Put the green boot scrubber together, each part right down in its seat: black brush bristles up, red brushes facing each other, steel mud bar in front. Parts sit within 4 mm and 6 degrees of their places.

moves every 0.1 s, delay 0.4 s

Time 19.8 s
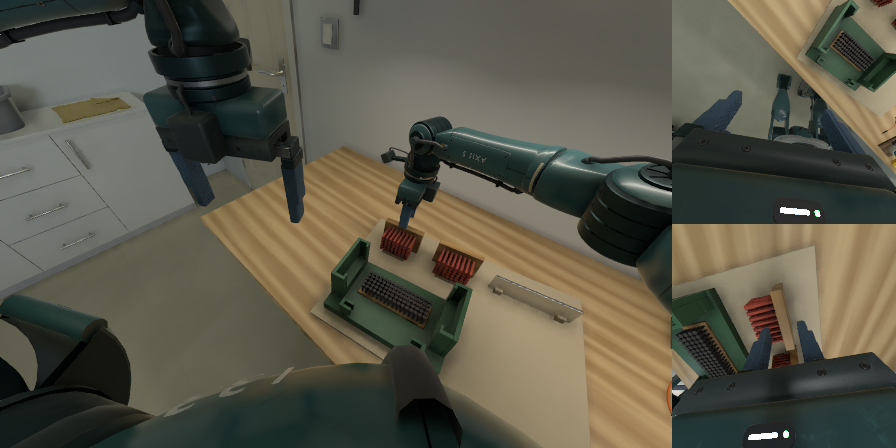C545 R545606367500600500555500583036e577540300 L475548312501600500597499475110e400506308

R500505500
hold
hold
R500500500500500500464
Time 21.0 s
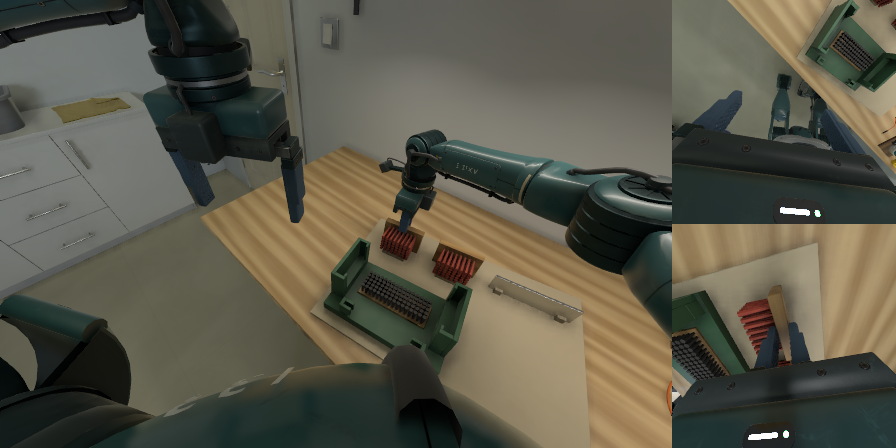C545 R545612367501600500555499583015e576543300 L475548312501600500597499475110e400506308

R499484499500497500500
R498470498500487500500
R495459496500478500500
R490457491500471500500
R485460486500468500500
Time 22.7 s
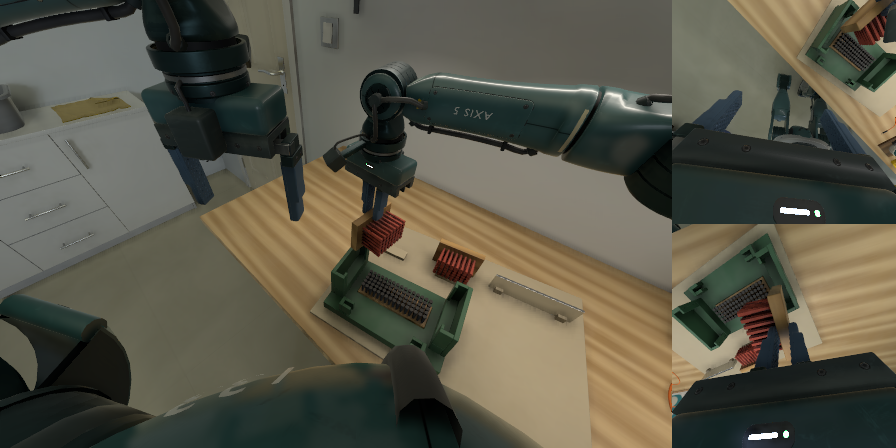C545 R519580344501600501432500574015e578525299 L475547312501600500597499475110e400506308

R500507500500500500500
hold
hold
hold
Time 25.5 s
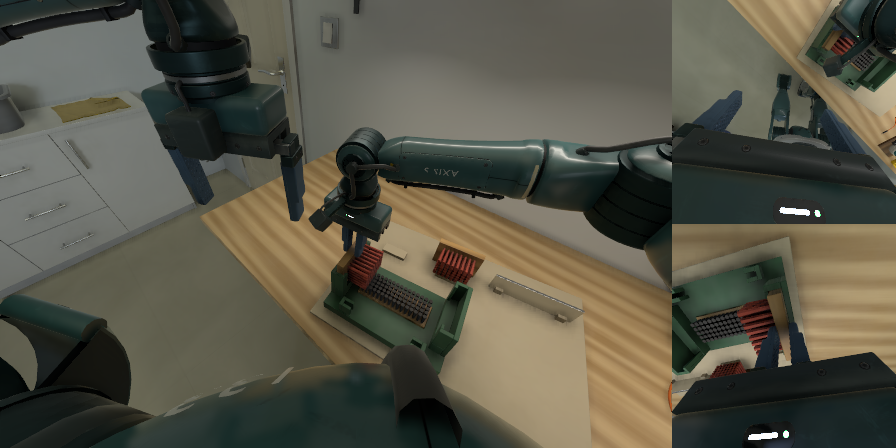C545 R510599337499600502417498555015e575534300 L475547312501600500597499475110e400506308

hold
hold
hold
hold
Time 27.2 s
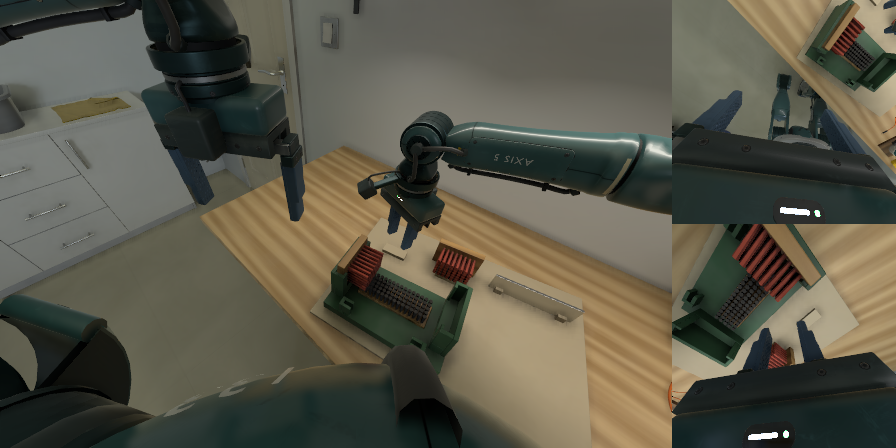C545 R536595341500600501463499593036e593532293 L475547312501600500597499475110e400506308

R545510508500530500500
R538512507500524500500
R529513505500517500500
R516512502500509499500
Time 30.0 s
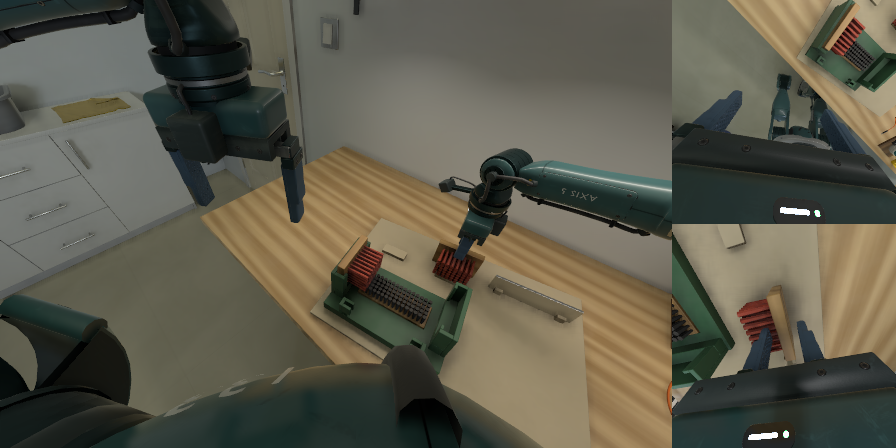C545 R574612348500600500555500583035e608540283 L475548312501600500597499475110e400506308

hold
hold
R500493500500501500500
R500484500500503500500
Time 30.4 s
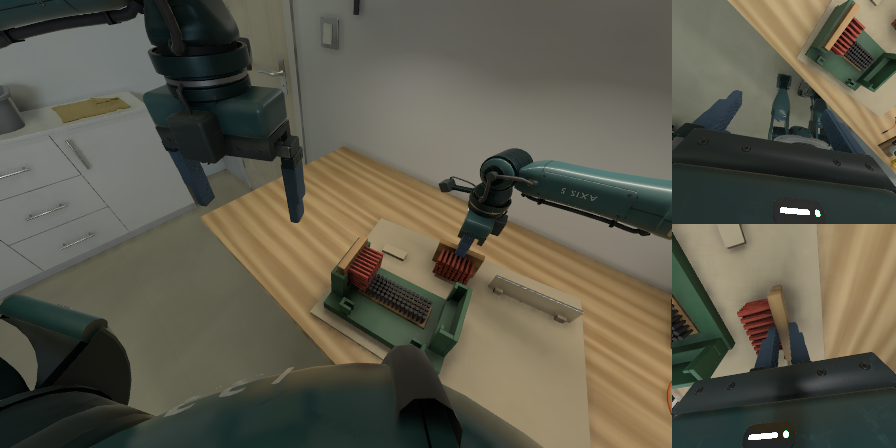C545 R574612348500600500555500583015e608540283 L475548312501600500597499475110e400506308

R498470497500512500500
R497459494500523500500e505477494
R495456489500530500500e506474492
R492461483499533500500
R489468477499533501500
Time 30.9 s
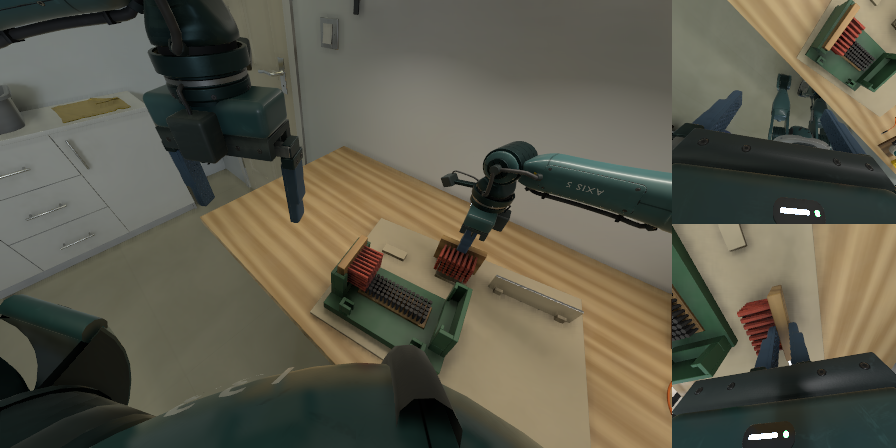C545 R574607347500600500559500581015e608538283 L475548312501600500597499475110e400506308

R487474473500534501500
R485481470500534500500
R484487468499534500500
R483491465499534500500
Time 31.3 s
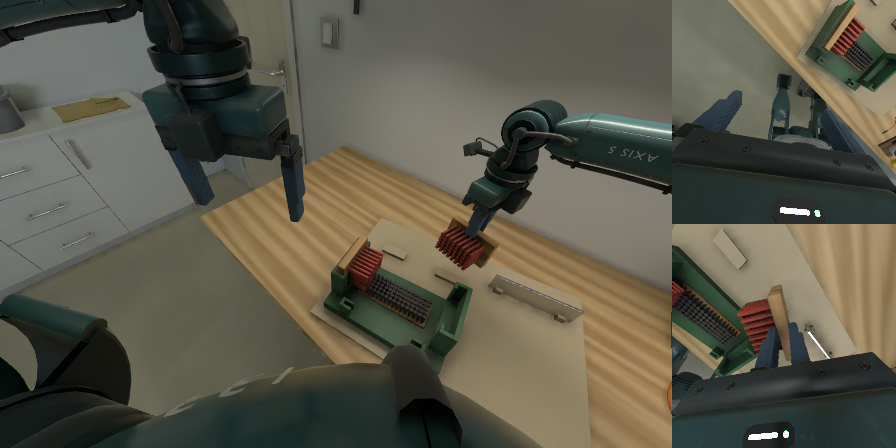C545 R572591343501600500585499552015e611528280 L475547312501600500597499475110e400506308

R483493464499534501500e506488488
R482495462500533501500
R481497462500530500500
R484501468499523500500
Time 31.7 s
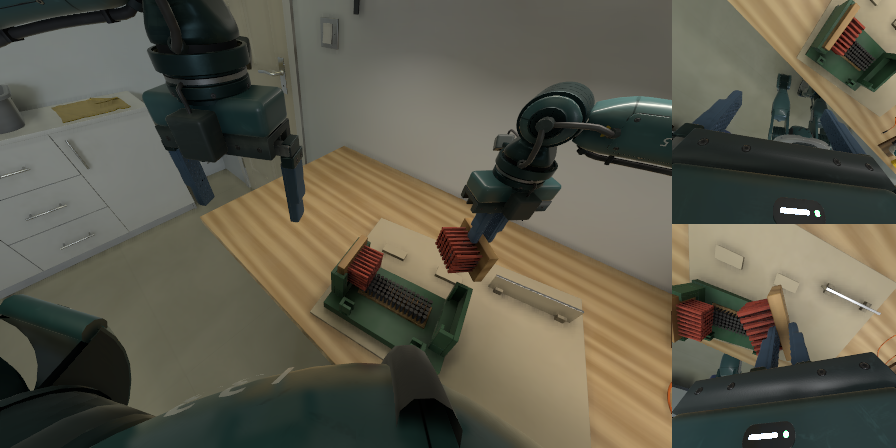C545 R565582330500600501600500504015e615523274 L475547312501600500597499475110e400506308

R489506477499515501500
R494510489499507501500
R498510497
R500506500
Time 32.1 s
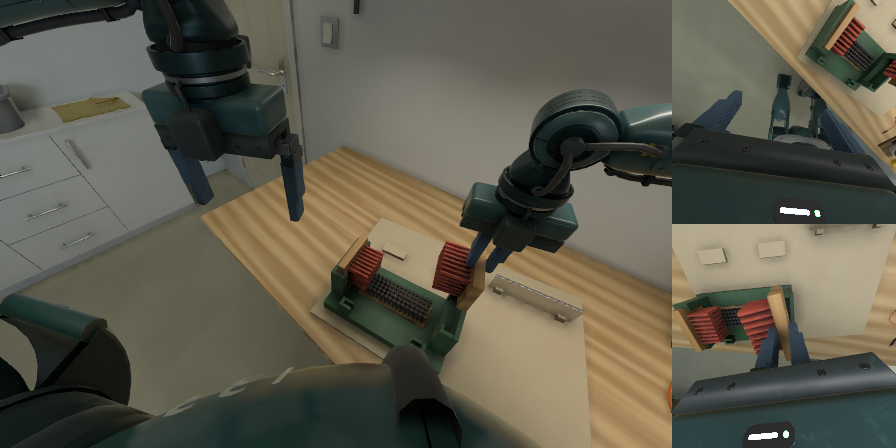C545 R556580312500600501588500453015e617518269 L475547312501600500597499475110e400506308

R500502500
hold
hold
hold
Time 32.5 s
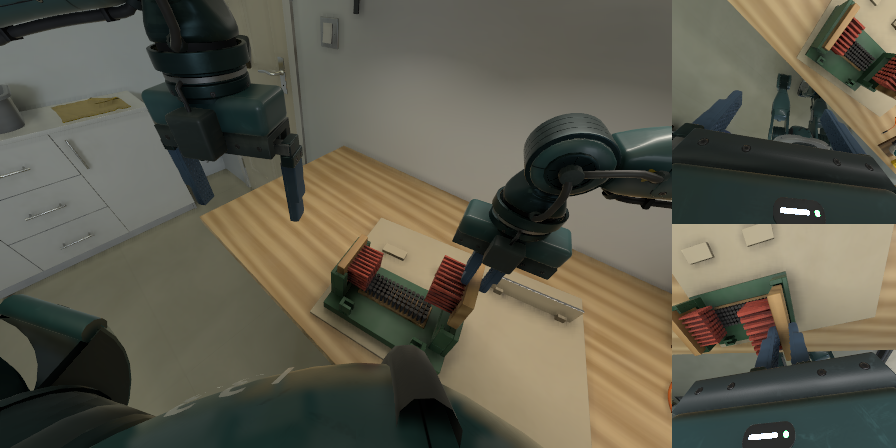C545 R554583307500600500583500445015e618519269 L475547312501600500597499475110e400506308

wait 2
R500502500500500499500
R500504500
R500506500500500499500
R500507499
R500507499
R500507500
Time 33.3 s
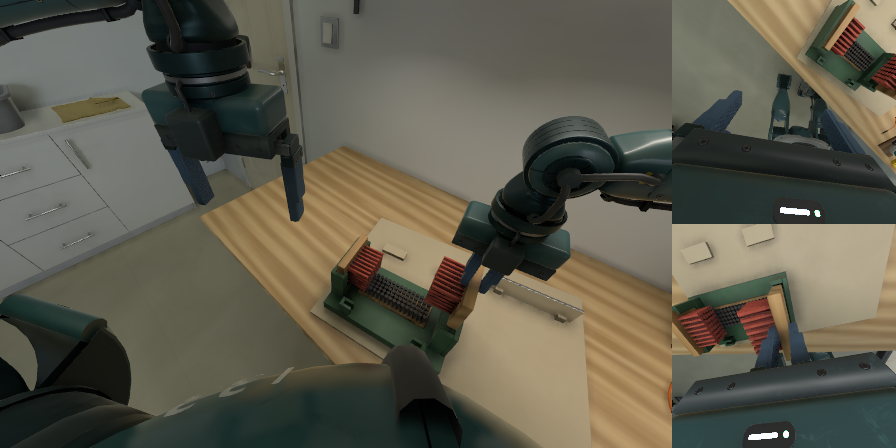C545 R554584307500600500583500445015e618519269 L475547312501600500597499475110e400506308

R500505500
hold
hold
hold
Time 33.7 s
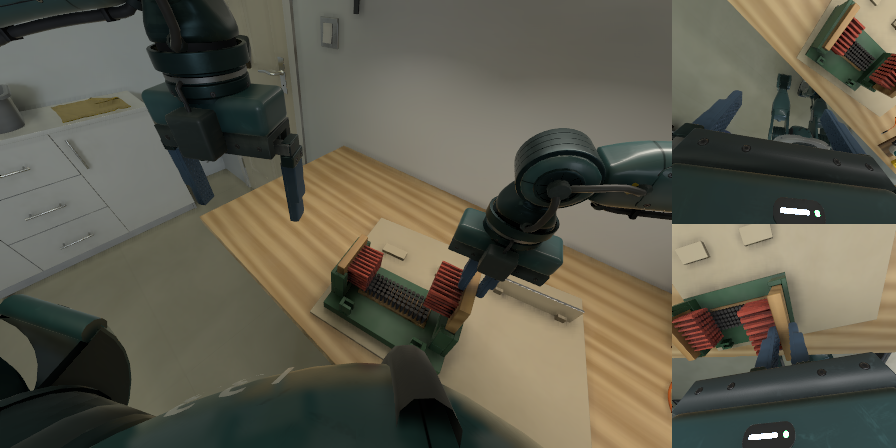C545 R554587307501600500584499445015e618521270 L475547312501600500597499475110e400506308

R500505500
R500512500
R500518500
R500520500
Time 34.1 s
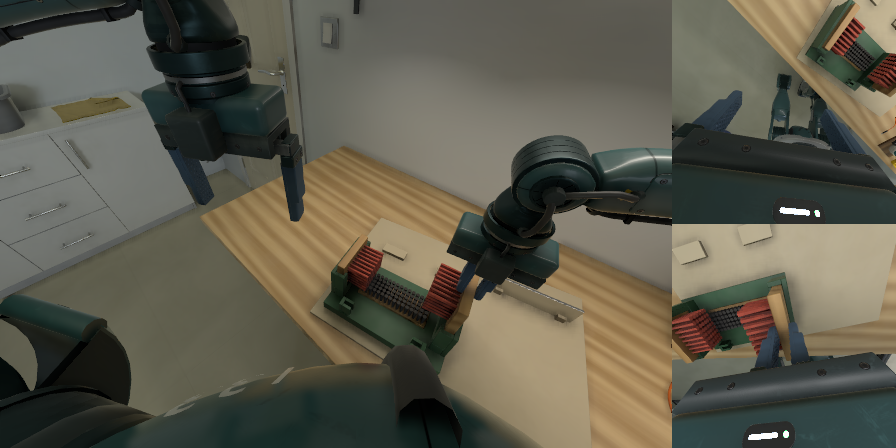C545 R554589307501600500583499445015e618521270 L475547312501600500597499475110e400506308

R500517500
R500513501
R500508500
R500505500
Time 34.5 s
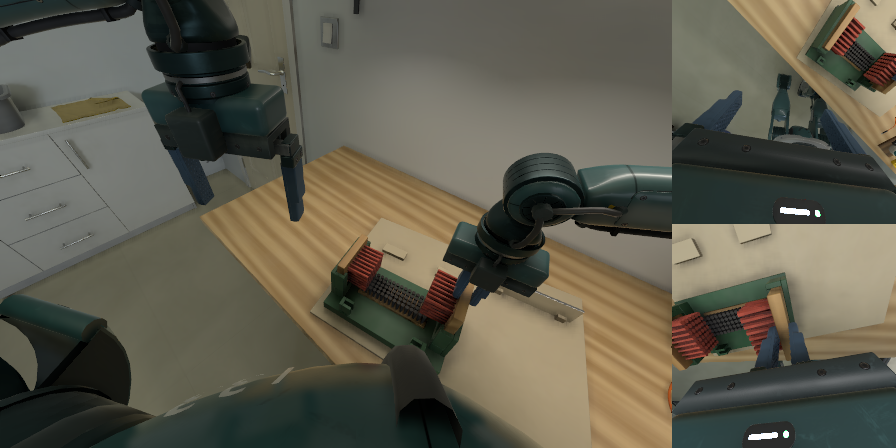C545 R554594307501600500583499445015e617524271 L475547312501600500597499475110e400506308

hold
hold
R500501500500500500517
hold
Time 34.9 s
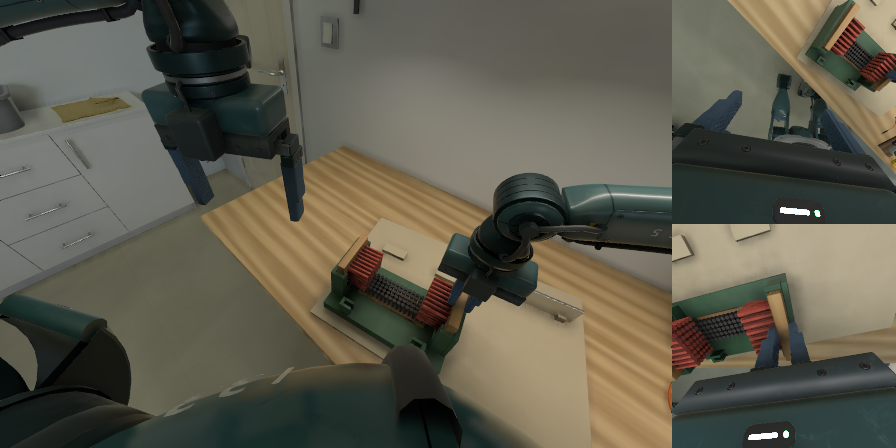C545 R554600307501600500584499445015e617527272 L475547312501600500597499475110e400506308

hold
hold
hold
hold
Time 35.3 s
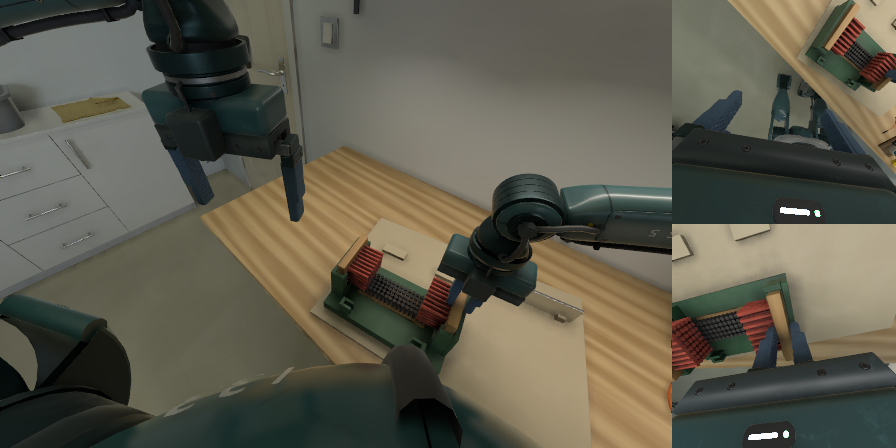C545 R554600307501600499584499445024e617527273 L475547312501600500597499475110e400506308

R501493500e499493499
R503485501500497500496
R514483504500489500500
R527486508500481500500
R539495512500471500500
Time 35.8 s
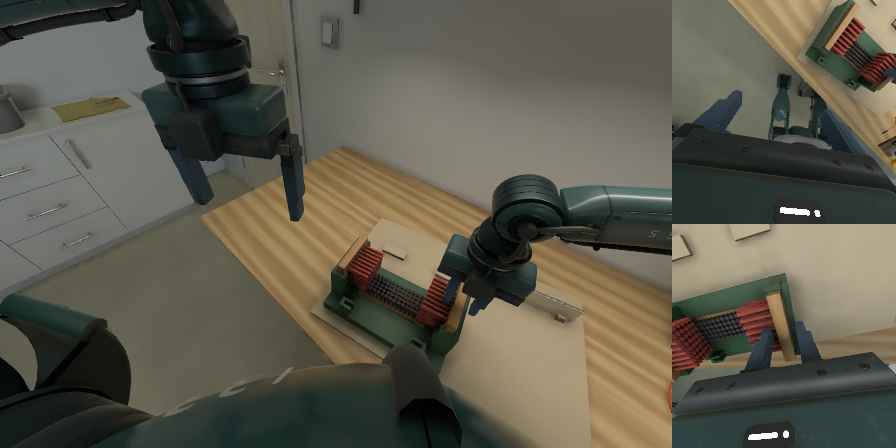C545 R554600307501600499584499445032e617527273 L475547312501600500597499475110e400506308

R545504514500463500500
R546510513500460500500
R544512513500459500500
R543513513500459500500e508506485
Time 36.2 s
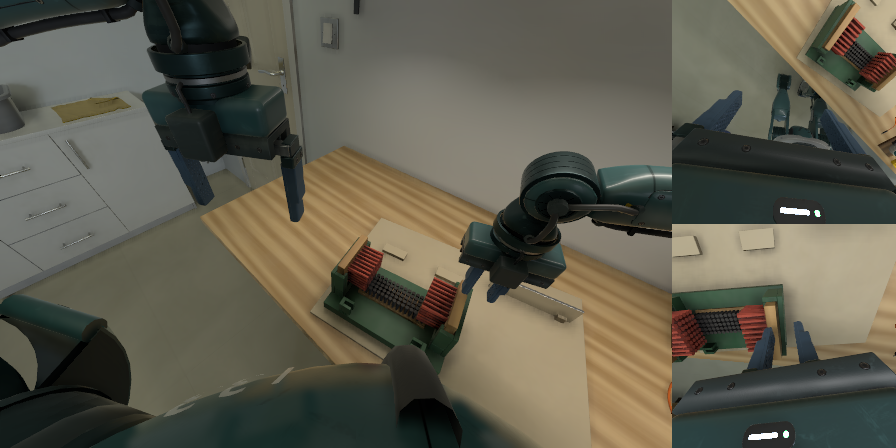C545 R562593310501600500593499464028e620524268 L475547312501600500597499475110e400506308

R542514513500460500500
R544515513500460499500
R544517512500462499500
R538519511500468500500
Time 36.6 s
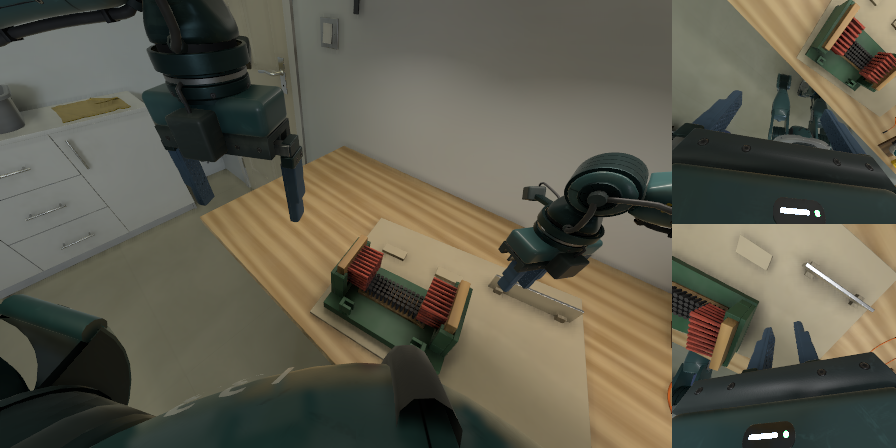C545 R582598315500600500597500523028e626529258 L475547312501600500597499475110e400506308

R530519509500476500500
R517517505501486500500
R506513502501494500500
R501507501
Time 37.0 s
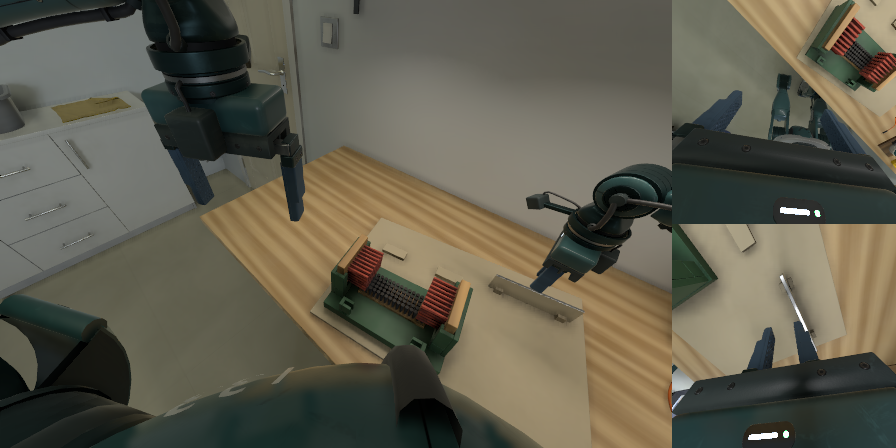C545 R599604320500600500574500568028e628532254 L475547312501600500597499475110e400506308

hold
hold
hold
hold
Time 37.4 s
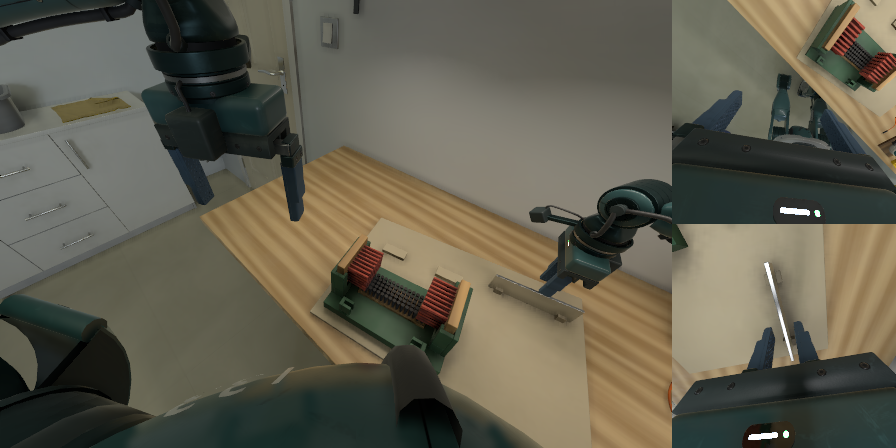C545 R607611323500600500556500583028e629535254 L475547312501600500597499475110e400506308

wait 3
R499507499
R499515499
R499519499501500500500
R500519500e500504504
R500514500
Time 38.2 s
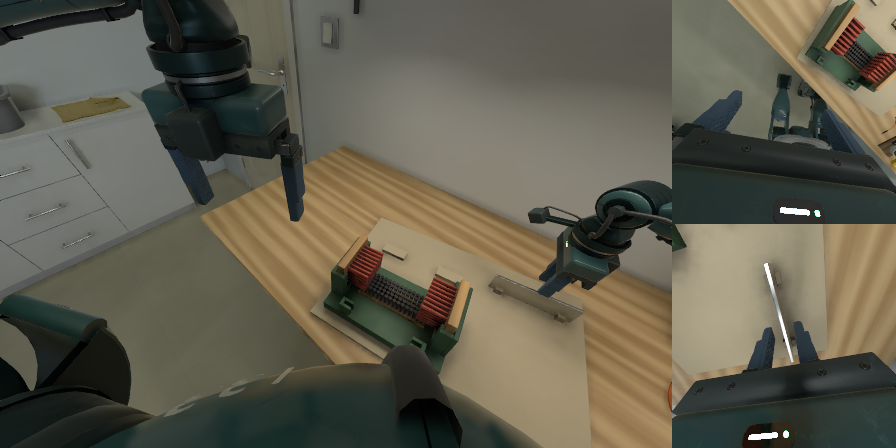C545 R607612323500600500556500583028e629536254 L475547312501600500597499475110e400506308

R500508500
R500504500
hold
hold
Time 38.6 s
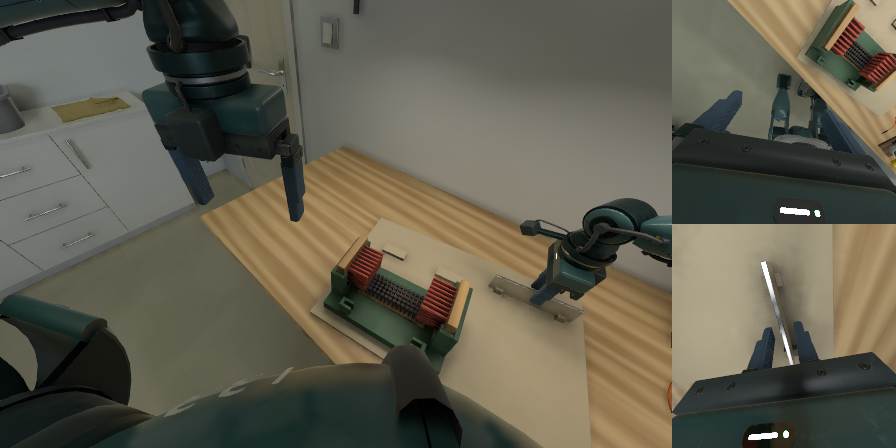C545 R607620323500600501556499583028e628538255 L475547312501600500597499475110e400506308

R499499500500500500472
hold
R500500500
hold
hold
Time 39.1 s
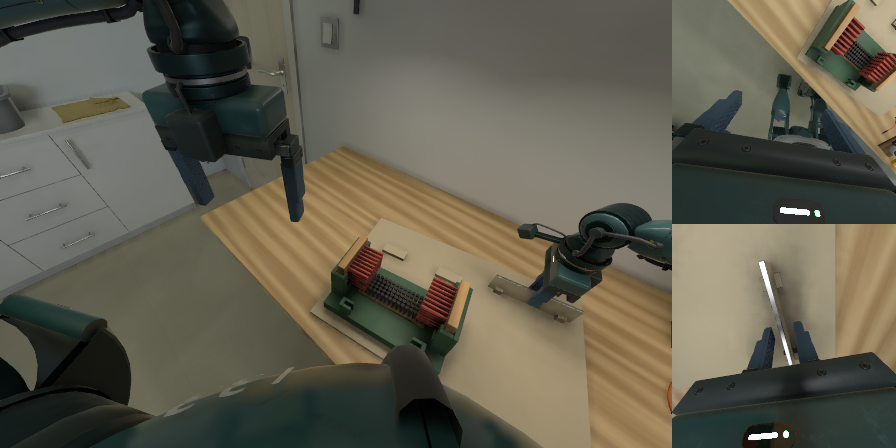C545 R607621323500600501556499583028e628539256 L475547312501600500597499475110e400506308

hold
hold
hold
R500493500
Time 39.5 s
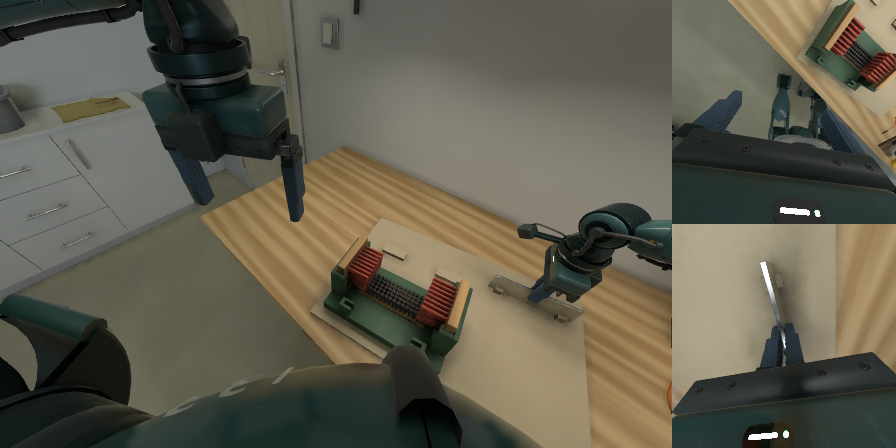C545 R607621323500600501555499583006e628539256 L475547312501600500597499475110e400506308

R500484500
R496471500
R491462498
R479458496
R467460494
R458465492e495484508
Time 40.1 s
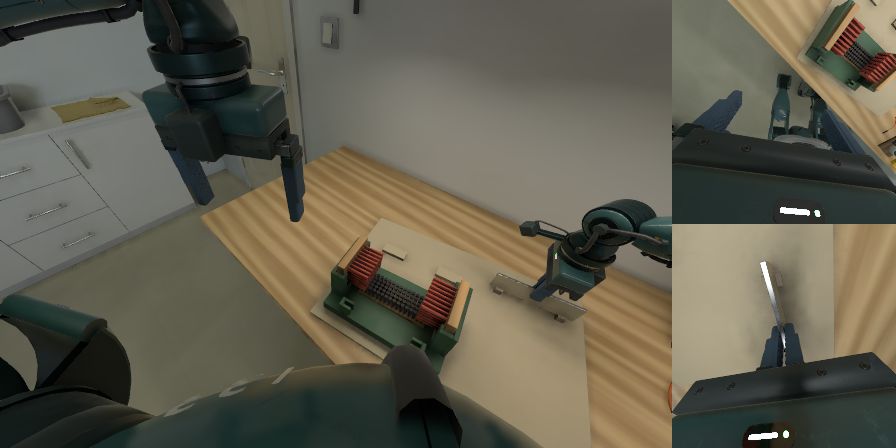C545 R607618322500600501556499583006e628538255 L475547312501600500597499475110e400506308

R454470491e493485512
R452475490499500500500e491485515
R450478491
R448480491
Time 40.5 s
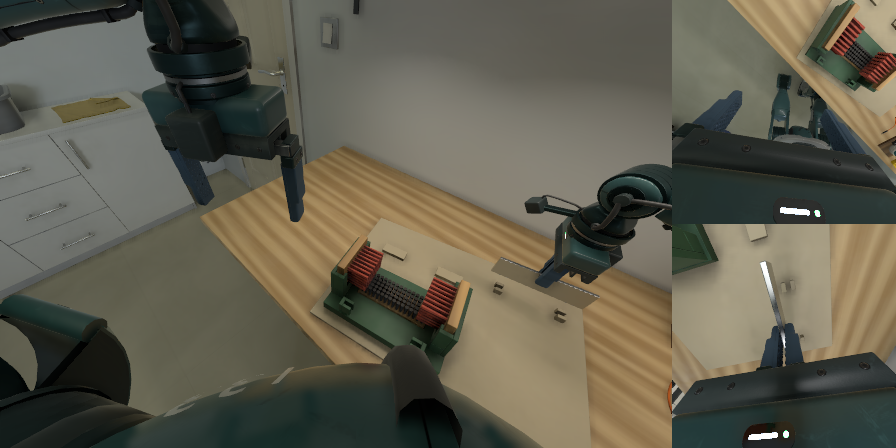C545 R598602321500600501556499583006e629532254 L475547312501600500597499475110e400506308

R447481490
R447484490
R447487490
R446490490e473486529
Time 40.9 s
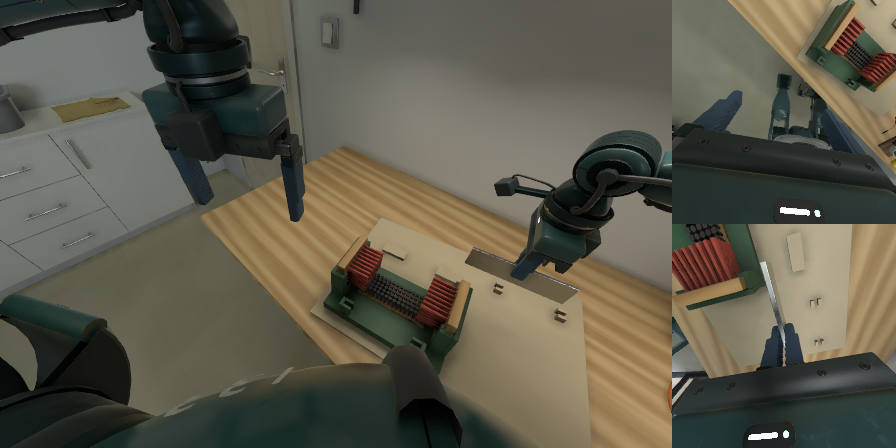C545 R577590317500600501556499583006e625525260 L475547312501600500597499475110e400506308

R445495489e468489531
R446503490e466494531
R450513490499500501500e464500530
R458527492e467509527
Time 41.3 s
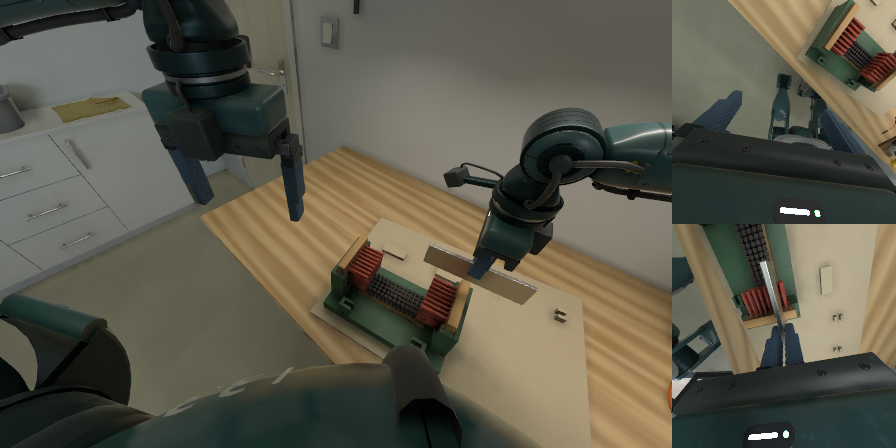C545 R555584313501600501556499583006e616520272 L475547312501600500597499475110e400506308

R468538494e474516522
R481541497
R492537499
R499527500
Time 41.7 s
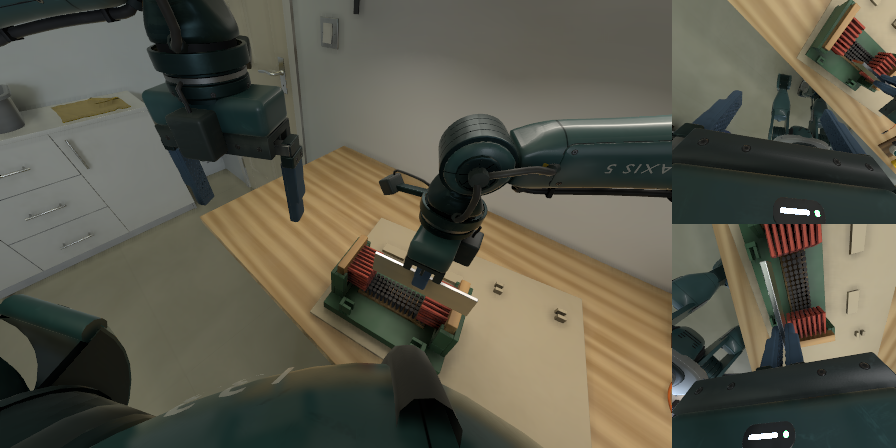C545 R531585308501600500556500583006e601518285 L475547312501600500597499475110e400506308

R501516500
R500507500
hold
hold
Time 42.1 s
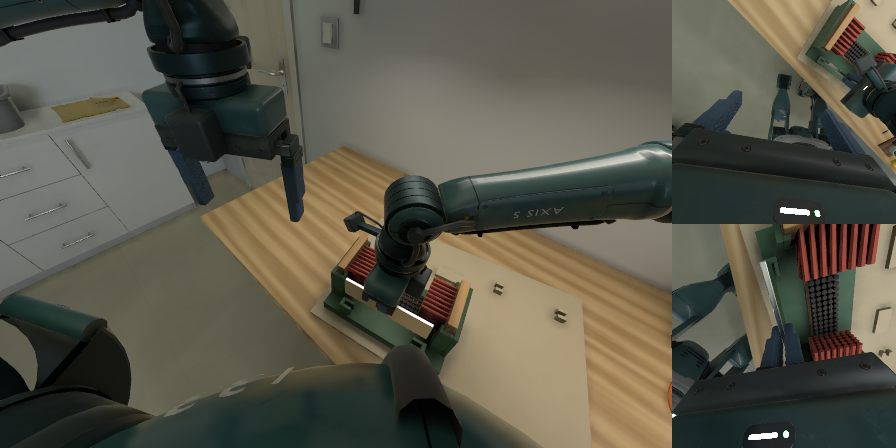C545 R522602307500600500556500583006e592526293 L475547312501600500597499475110e400506308

hold
hold
hold
hold
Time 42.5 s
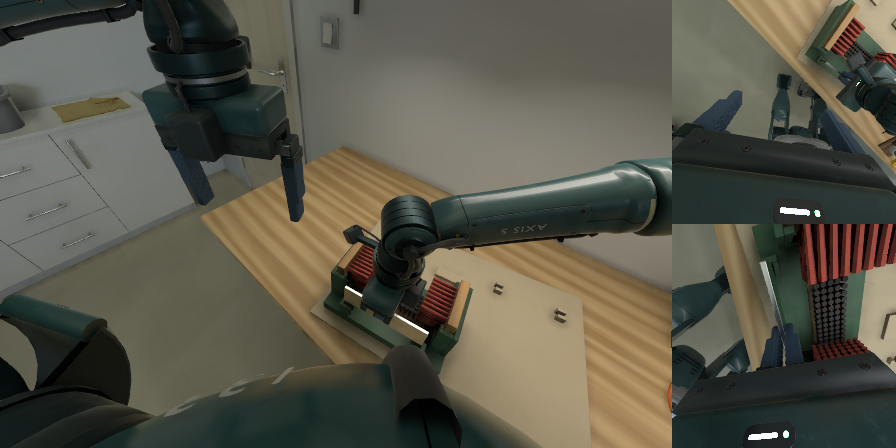C545 R522606306500600500556500583006e592528294 L475547312501600500597499475110e400506308

R500501500
R501503500501499501500
R501505500
R500505500
R499505500
R499506500
R500510500
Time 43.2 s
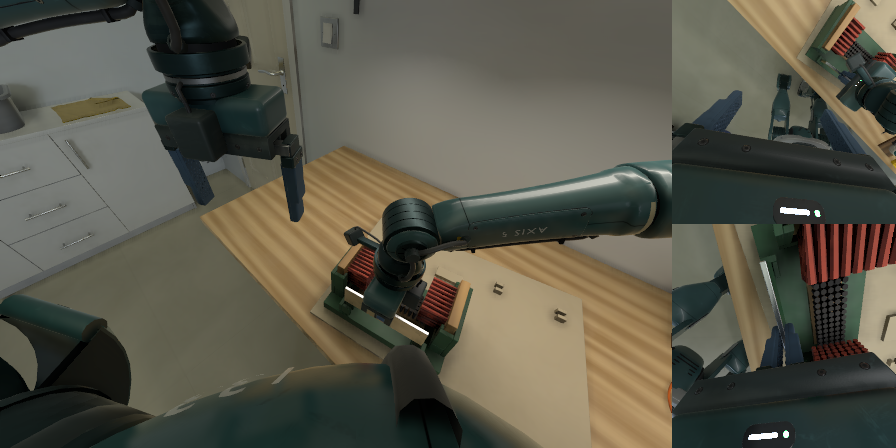C545 R522608307499600501555500584006e592529294 L475547312501600500597499475110e400506308

R501513500
R500512500
R500509500
R500504500
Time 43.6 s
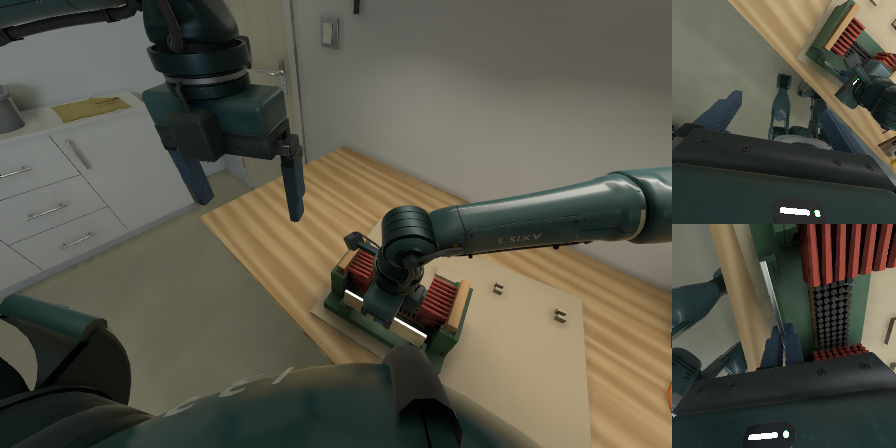C545 R522611307499600501555500584006e592530294 L475547312501600500597499475110e400506308

hold
hold
R500501500500500500516
hold
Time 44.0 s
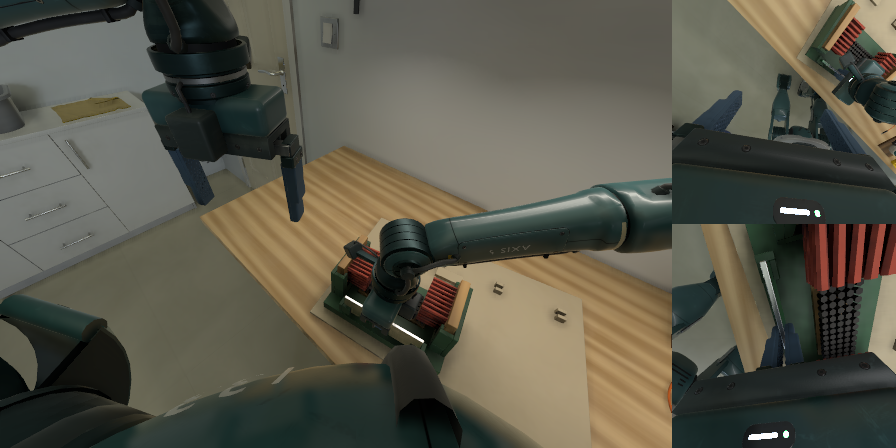C545 R522616307499600501555500584006e591534294 L475547312501600500597499475110e400506308

hold
hold
R500499500
R500494500
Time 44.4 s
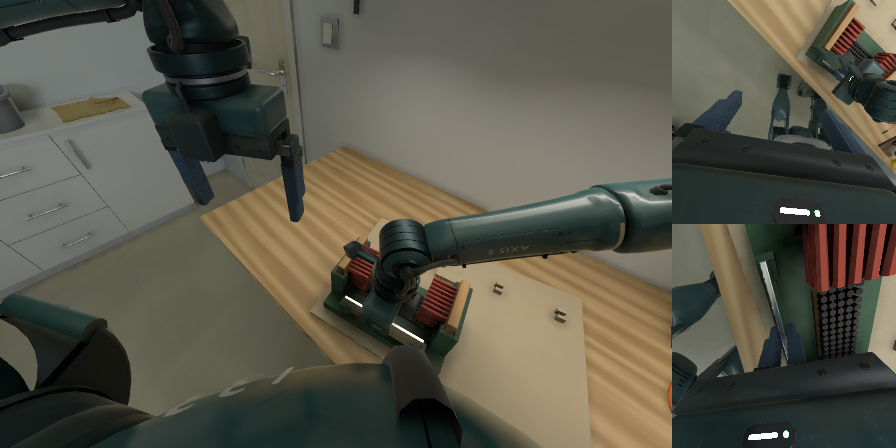C545 R522616307499600501555500584014e591534295 L475547312501600500597499475110e400506308

R501487499
R502476498
R505466496
R513462490e515474487
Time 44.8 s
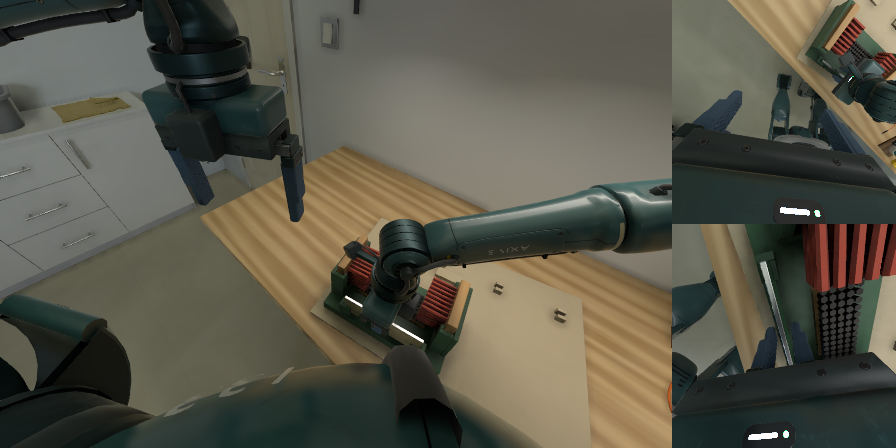C545 R522616307499600501555500584022e591534295 L475547312501600500597499475110e400506308

R520462484
R523465481
R525469480
R522474483
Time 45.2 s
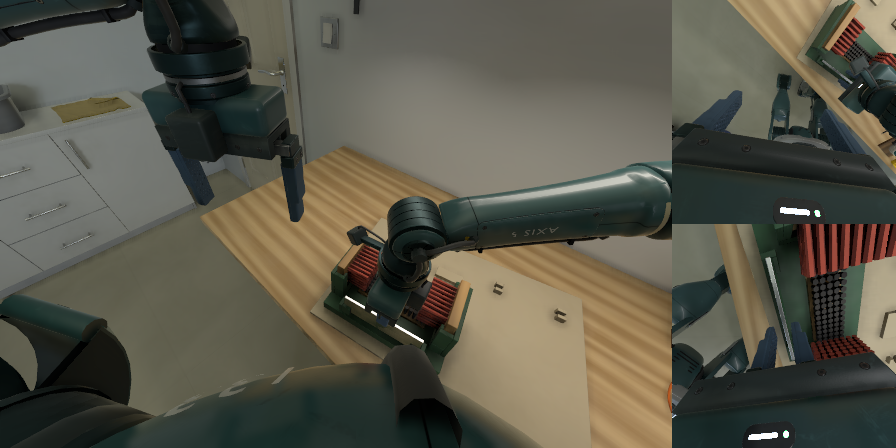C545 R524604305499600501555500584022e594528293 L475547312501600500597499475110e400506308

R517480486
R512487490
R507492494
R503496498
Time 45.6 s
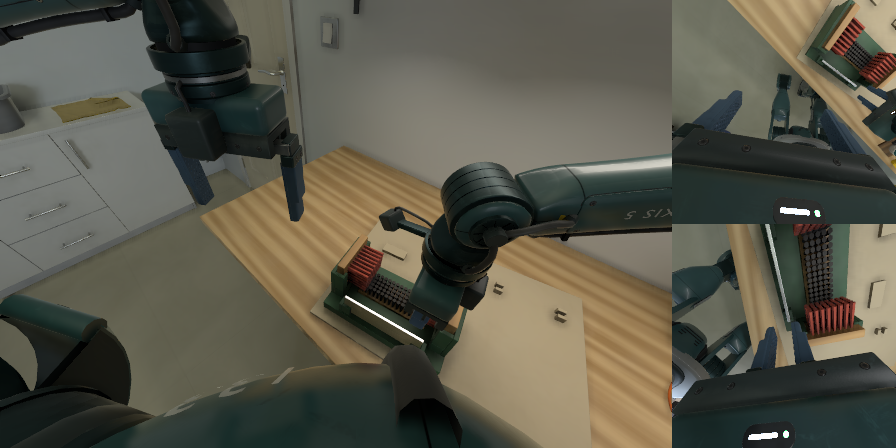C545 R534589297499600501555500584022e605519283 L475547312501600500597499475110e400506308

hold
hold
hold
hold
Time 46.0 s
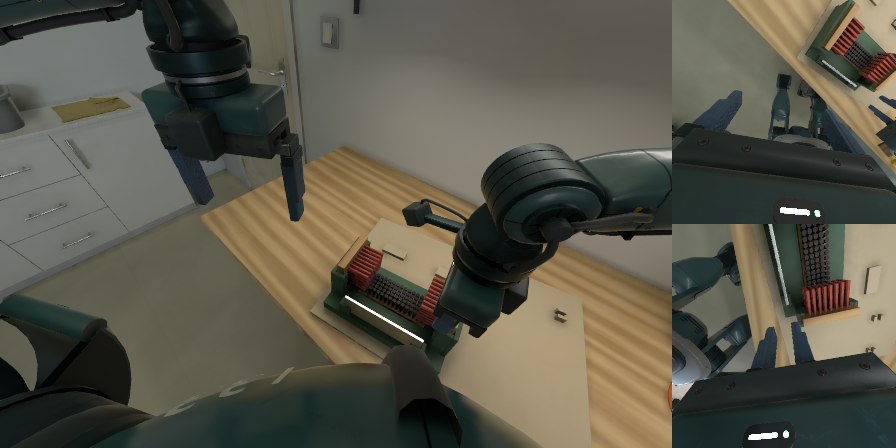C545 R538584293499600501555500583022e611516276 L475547312501600500597499475110e400506308

hold
hold
hold
hold
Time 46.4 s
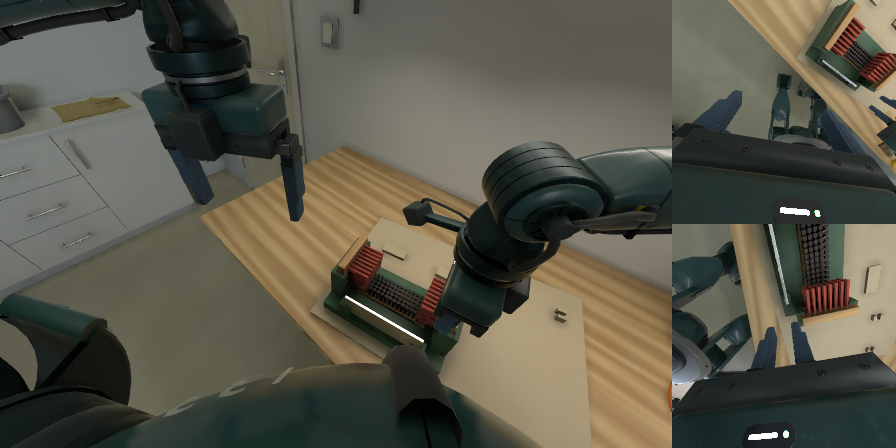C545 R538583293499600501555500584022e611516276 L475547312501600500597499475110e400506308

hold
hold
hold
hold
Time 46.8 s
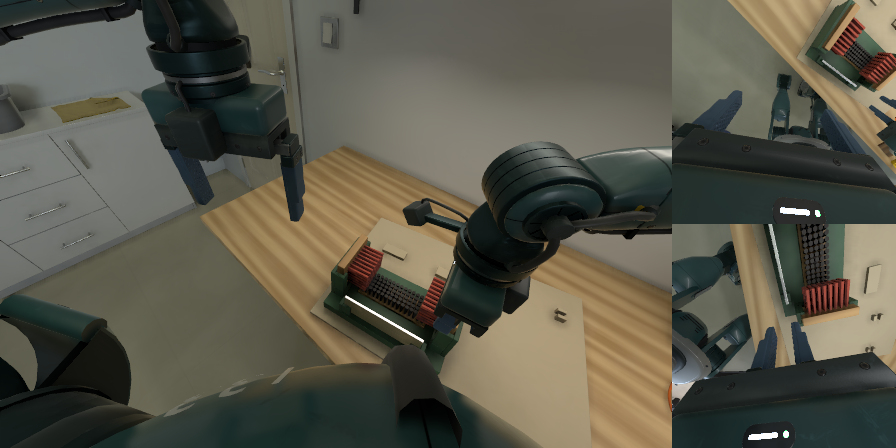C545 R538583293499600501555500584022e611516276 L475547312501600500597499475110e400506308

done
